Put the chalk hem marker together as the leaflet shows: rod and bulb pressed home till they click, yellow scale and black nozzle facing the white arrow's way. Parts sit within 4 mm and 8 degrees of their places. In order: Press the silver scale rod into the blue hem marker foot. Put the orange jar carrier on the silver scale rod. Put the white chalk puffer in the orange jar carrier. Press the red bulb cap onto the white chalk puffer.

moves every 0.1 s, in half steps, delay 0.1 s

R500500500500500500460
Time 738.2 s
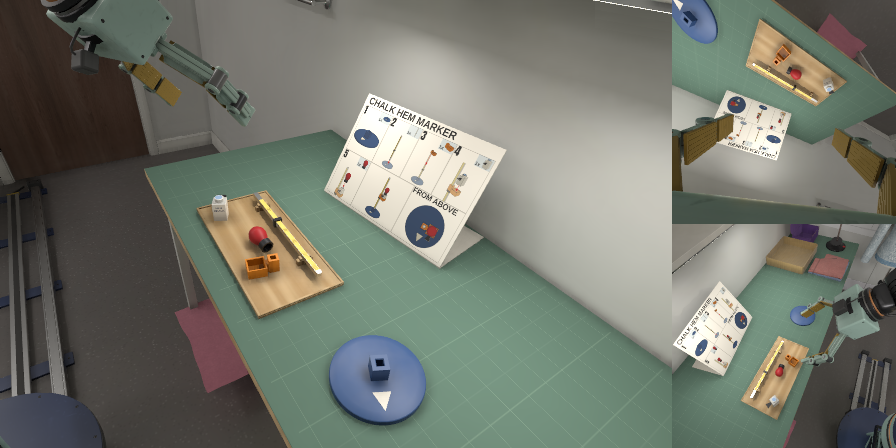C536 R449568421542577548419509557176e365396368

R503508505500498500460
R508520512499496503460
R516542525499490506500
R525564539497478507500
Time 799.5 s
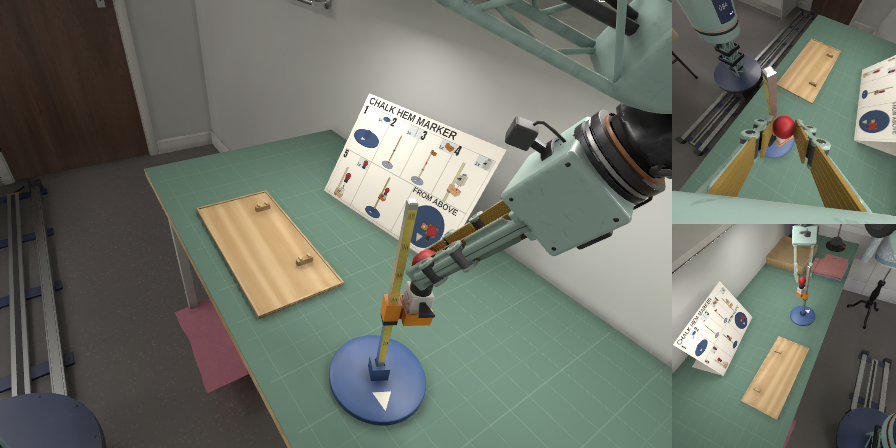C536 R539592354453583530556502583041e465490340

hold
R500500500
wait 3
R500500500500500500518
hold
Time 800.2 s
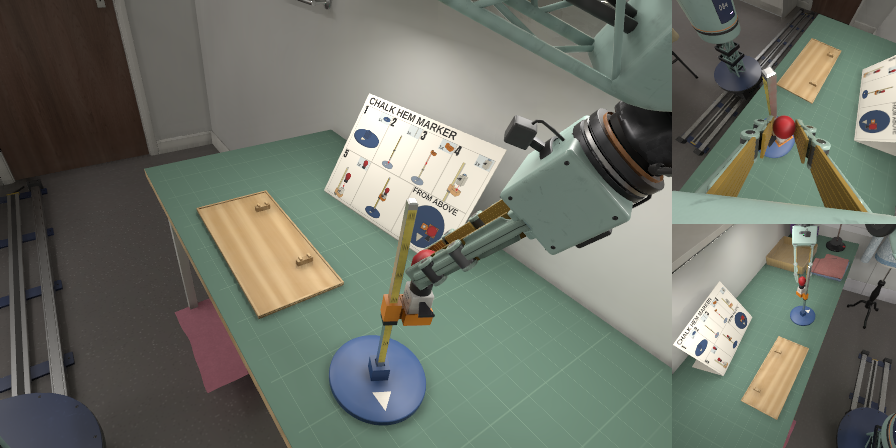C536 R539592354453583530556502583041e465490340

hold
hold
hold
R505492497
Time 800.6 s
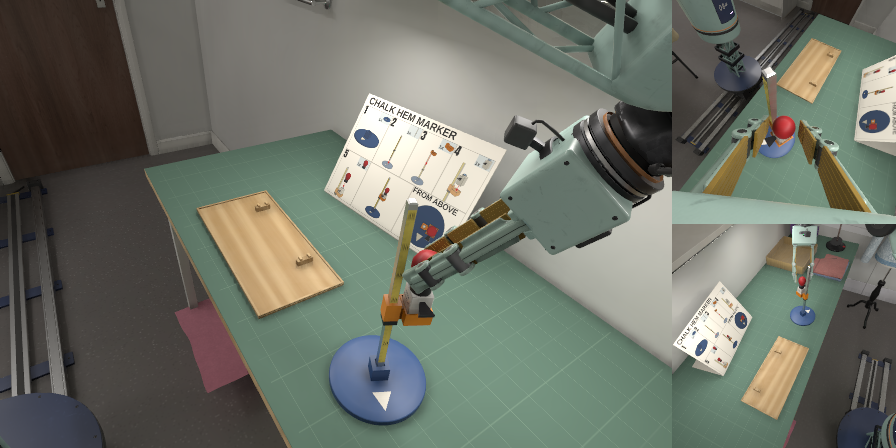C536 R539592354453583530556502583059e465490340

R513480491
R519460478
R521442463
R500450441
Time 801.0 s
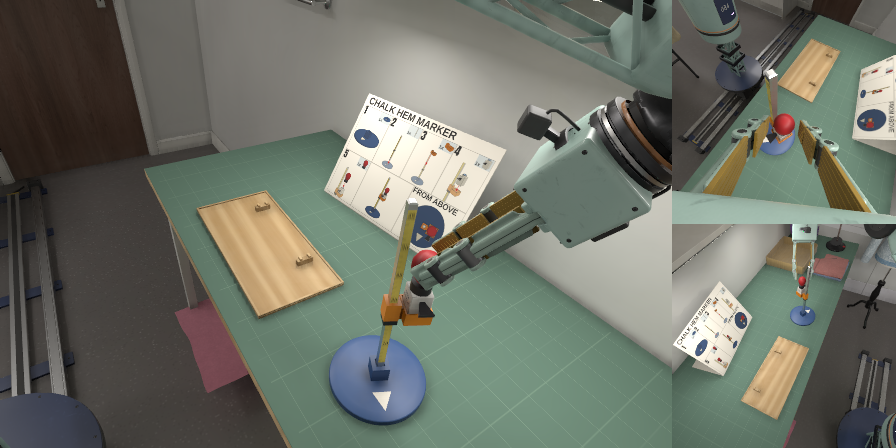C536 R542585351454584530556502583059e466493338

R472474423
R456490421
R459494429
R469498451
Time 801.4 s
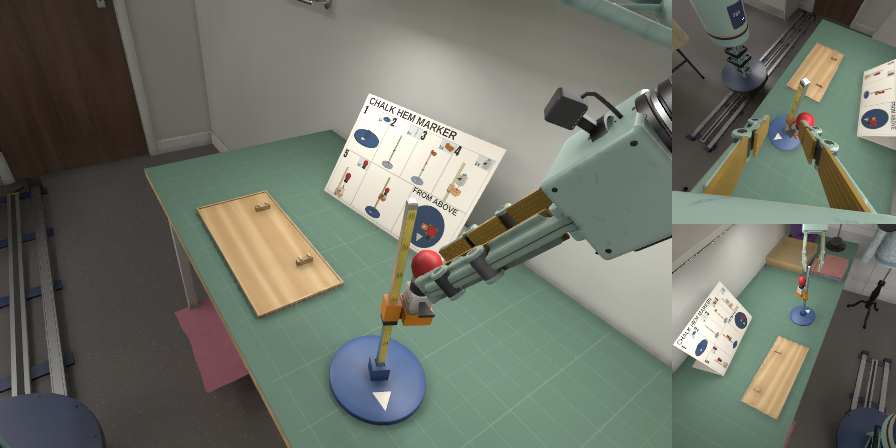C536 R536580335454583531557501582059e461484328

R482498471
R493500490
hold
R500500500
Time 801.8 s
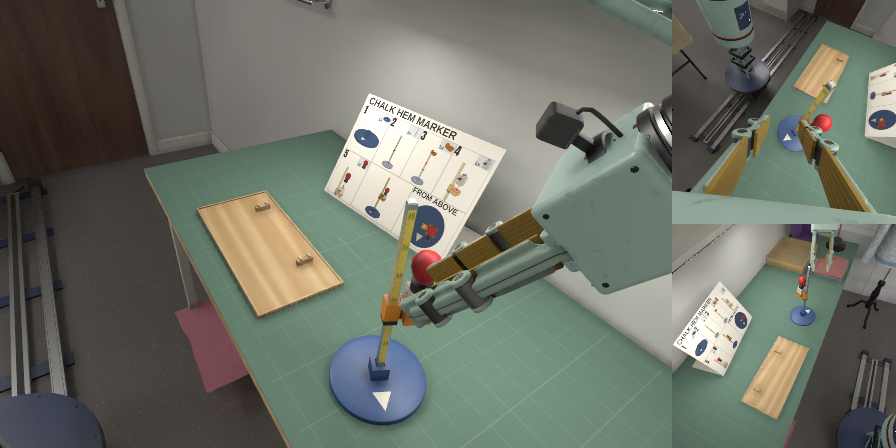C536 R533579330454583531557501582059e459482326

hold
hold
hold
hold
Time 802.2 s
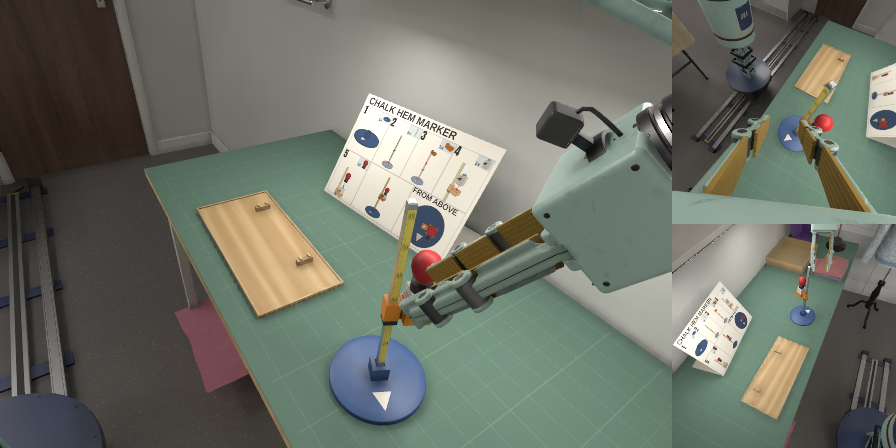C536 R533579330453583530556502583059e459482326

hold
hold
hold
hold
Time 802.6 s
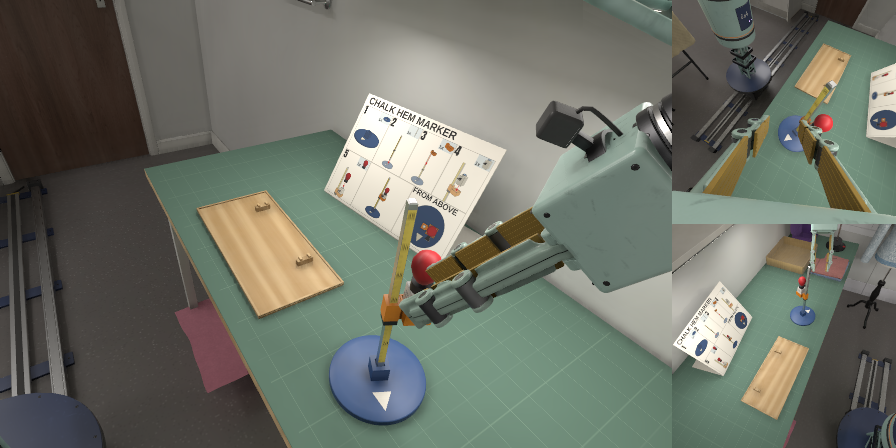C536 R533579330453583530556502583059e459482326

hold
hold
hold
hold
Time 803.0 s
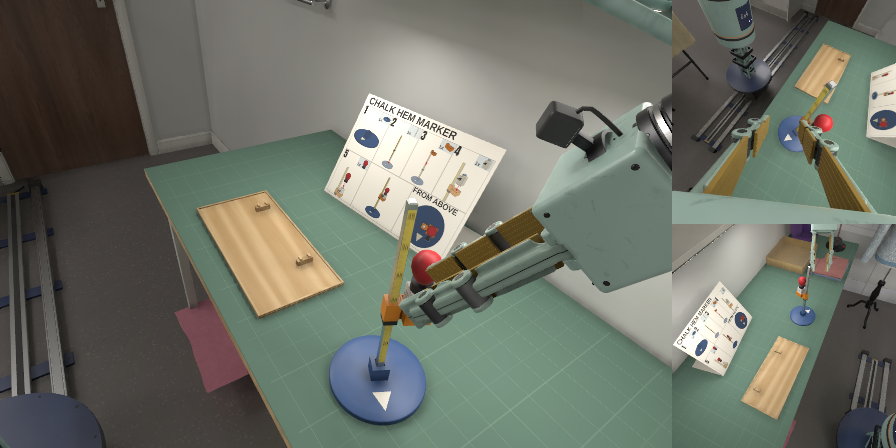C536 R533579330453583530556502583059e459482326

done
